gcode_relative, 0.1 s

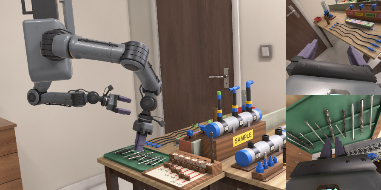R 352 -215 836, -32 -11 -94, 31 -95 0, 15. L 375 181 957, 94 -1 -35, -19 -85 -50, 94. Base. Camera 143 -1583 1294, 18 97 -15, 98 -19 -7

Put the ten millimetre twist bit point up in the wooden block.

T1 G91 G1 X0.4 Y-0.1 Z-8.9
